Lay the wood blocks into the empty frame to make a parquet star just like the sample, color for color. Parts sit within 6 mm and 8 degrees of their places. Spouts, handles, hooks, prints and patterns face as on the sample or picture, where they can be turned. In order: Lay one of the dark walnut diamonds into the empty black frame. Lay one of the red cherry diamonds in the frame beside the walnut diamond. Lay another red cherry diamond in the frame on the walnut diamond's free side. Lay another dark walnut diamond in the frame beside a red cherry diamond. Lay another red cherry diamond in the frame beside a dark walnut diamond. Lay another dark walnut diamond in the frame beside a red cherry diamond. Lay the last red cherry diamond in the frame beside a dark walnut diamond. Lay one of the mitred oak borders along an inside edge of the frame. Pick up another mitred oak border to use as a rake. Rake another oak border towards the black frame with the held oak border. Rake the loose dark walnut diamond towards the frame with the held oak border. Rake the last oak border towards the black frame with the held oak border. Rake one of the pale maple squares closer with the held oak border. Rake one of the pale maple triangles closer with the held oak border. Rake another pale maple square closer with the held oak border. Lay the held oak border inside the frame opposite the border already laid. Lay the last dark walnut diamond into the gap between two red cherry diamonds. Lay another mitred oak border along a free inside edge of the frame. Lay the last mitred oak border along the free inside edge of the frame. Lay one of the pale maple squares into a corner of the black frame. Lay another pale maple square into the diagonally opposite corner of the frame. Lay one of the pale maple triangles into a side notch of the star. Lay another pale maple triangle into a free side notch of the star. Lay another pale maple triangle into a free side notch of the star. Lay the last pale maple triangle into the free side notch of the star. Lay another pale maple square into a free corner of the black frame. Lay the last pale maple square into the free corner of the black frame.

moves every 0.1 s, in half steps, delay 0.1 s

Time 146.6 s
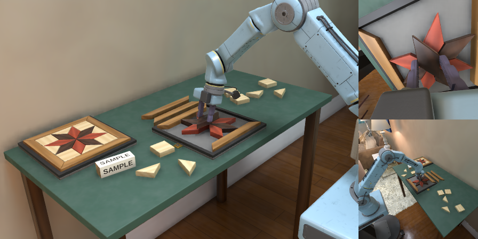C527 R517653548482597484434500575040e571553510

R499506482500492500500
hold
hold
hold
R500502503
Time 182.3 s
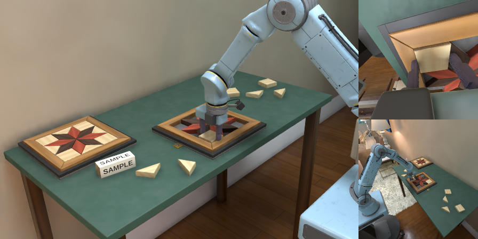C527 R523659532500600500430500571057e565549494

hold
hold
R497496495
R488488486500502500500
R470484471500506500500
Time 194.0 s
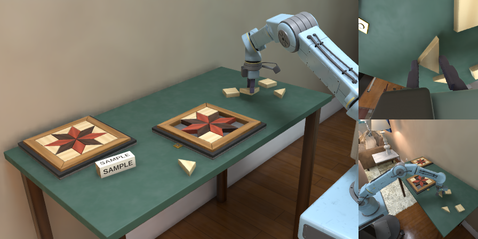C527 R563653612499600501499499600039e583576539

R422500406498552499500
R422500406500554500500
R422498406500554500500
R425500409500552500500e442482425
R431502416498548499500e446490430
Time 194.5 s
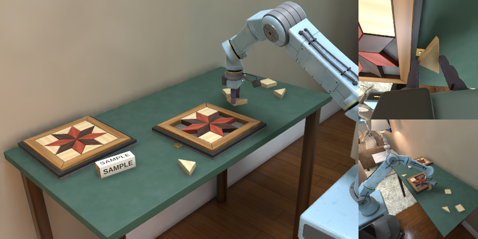C527 R542652587499600501547500588039e568565520

R440502428498540499500e455496441
R459506452500528500500
R475510470500518500500
R490506487
hold
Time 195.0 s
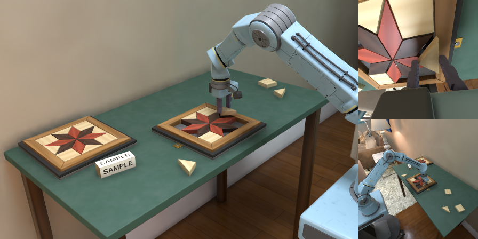C527 R530654572500600501571500571039e557564506

hold
hold
R499502502500502500500
R499506502
R500508503500502500500
R502510501
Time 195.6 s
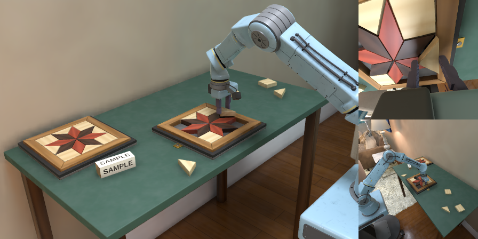C527 R529655572500600500571500570039e556565506

R500512500
R500512500
R500512500
R500512500
R500510500
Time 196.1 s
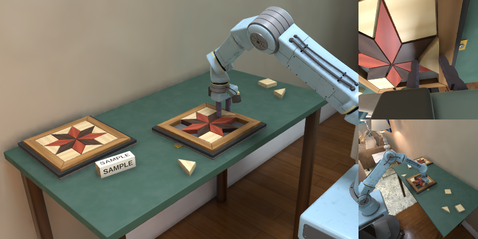C527 R529658572500600500572500570039e556566507

R500504500
hold
hold
R498500499500500500510
R500500500500500500505
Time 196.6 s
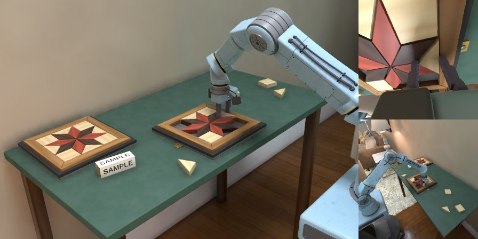C527 R529659572500600500572500570039e556567507

R500500500
hold
R497496495
R491488482500502500500
R483484463500506500500
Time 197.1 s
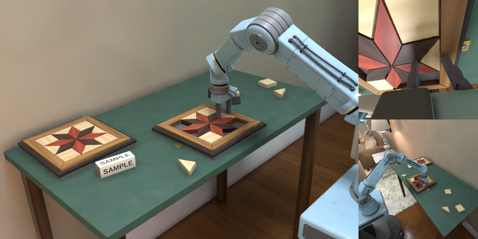C527 R528658571500600500572500569044e555566505

R472486439500508500500
R461492417500510500508
R452496400500514500500e478482423
R451500391500516500500e477486414
R450500387500516500500e479488414
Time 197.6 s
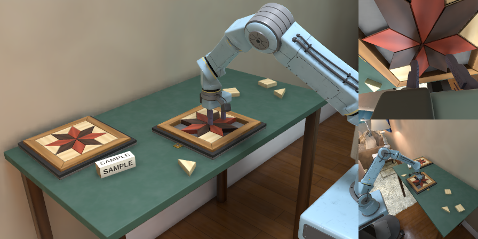C527 R518656547499600501579500561052e551560487

R450500387500514500500e483490417
R450500387500514500500e484494418
R450500387500516500500e487498417
R450500387498516499500e490502420
R450500393498514499500e492506424
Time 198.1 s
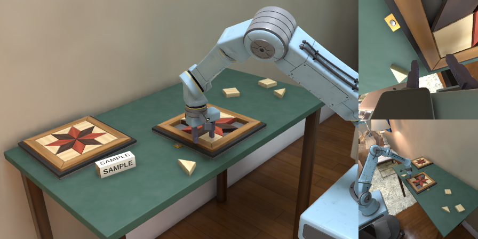C527 R505656520499600501587500550052e547559469

R456500405500512500500e493508433
R463504421500510500500e494510444
R476508447499506502500
R487508472499504502500
R496504489500502500500
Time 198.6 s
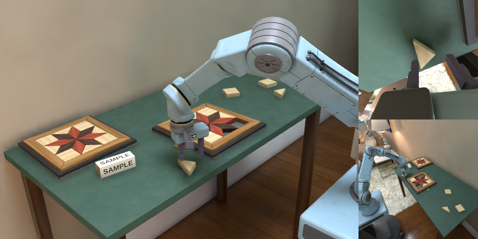C527 R495657499499600500591501541052e546561452

hold
hold
R500504500
R500510500
R500520500
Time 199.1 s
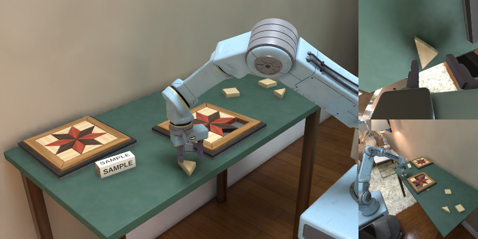C527 R495658498499600500591500541052e545562451

R500524500
R499520502
R500514503500500500480
hold
hold
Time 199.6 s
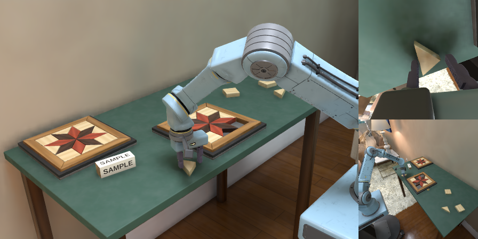C527 R495663498500600500591500541047e543564452

hold
hold
hold
hold
R500490500500500500490
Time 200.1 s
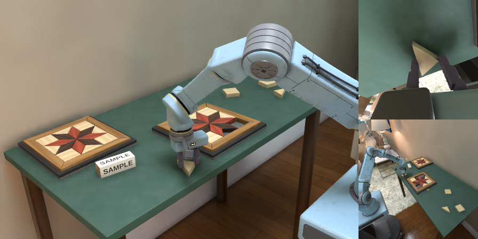C527 R495662498499600500591500541039e543564452

R501480506
R503464525500496500500
R505456548500490500500
R510464577500482500500
R511478601500476500500
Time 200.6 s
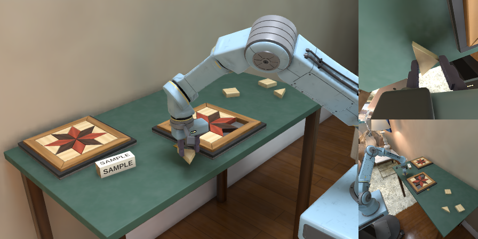C527 R496654505499600500589500546039e545561456

R513490618500474500500e496512584
R514498619500474500500e495520586
R513502611500476500500e498522583
R512502597500480500500
R508506570502486501500
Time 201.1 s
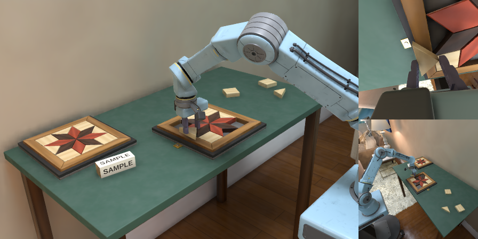C527 R500653536500600500576500565039e545564478

R506510541502492501500
R503506518500496500500
hold
R498500499
hold
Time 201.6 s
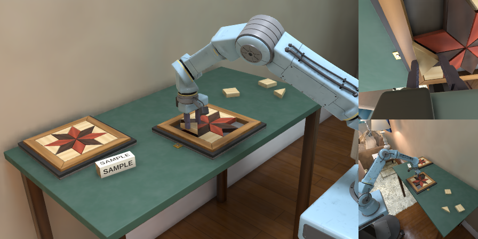C527 R501654544500600500572500570039e546567486

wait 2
R500500500
R499504502
R499506502
R499506502
R499508502
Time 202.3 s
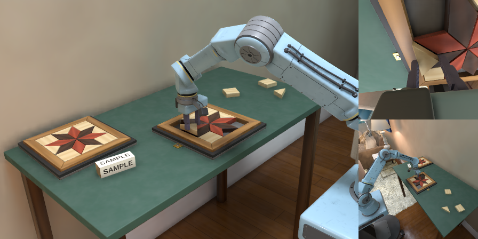C527 R500655544500600500572500570039e545568487

R500510500
R500512500
R500510500
R500510500
R500510500
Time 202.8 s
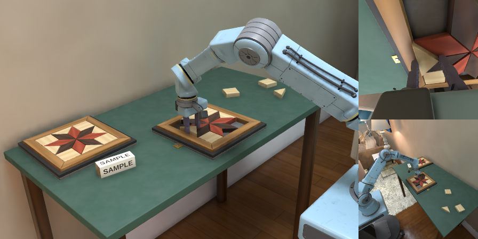C527 R500658545500600500572500570039e544569487

R500508500
hold
hold
R500500500500500500510
R500500500500500500505
hold
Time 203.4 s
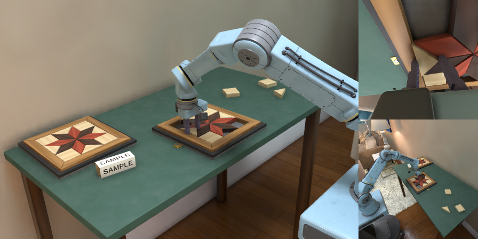C527 R500659544500600500572500570040e544570487

hold
R502498501
R508492506500496500500
R517486514500490500500
R538484533501478498500
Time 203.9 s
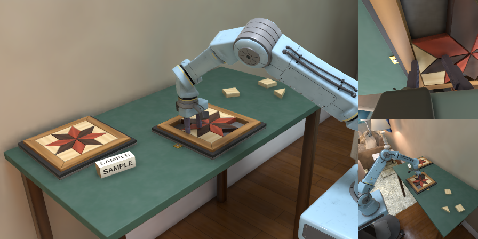C527 R501658545500600500570500571044e545569488

R557486551504466498500
R574490567504458498500
R586496575505452497500e541480551
R592500580504450495500e543484555
R594500581504450495508e546486560
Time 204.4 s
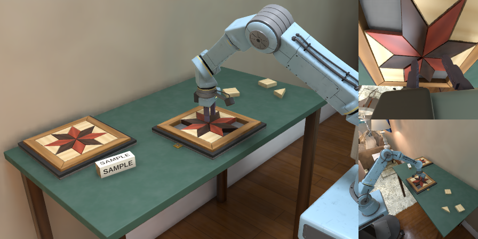C527 R523655564502600504535495593044e556562501

R591500581504450495500e551488561
R591500581504448495500e553494561
R593500583504450495500
R593500583503450493500
R591500581503450493500
